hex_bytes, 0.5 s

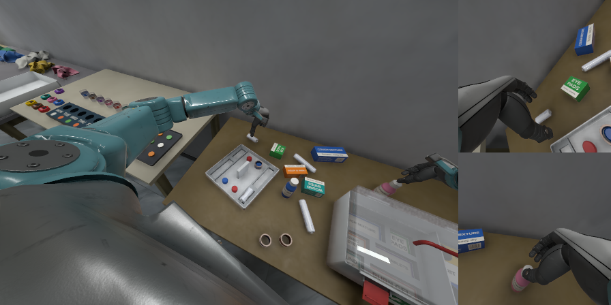R 599 454 268, -17 95 25, 84 0 55, 27, tips 15 26 124, 21 68 125, 4 68 125. L 128 455 514, -1 100 -1, -65 -1 -76, 70, tips 15 -4 124, 21 -89 125, 4 -89 125. Base. Camera 594, 0 77 64, 100 0 0

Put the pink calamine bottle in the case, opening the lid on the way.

7C58108617F2800814A4B7FD7BD7FF80084180080084C80080080080080080080045F800800800800800800800800800800800800
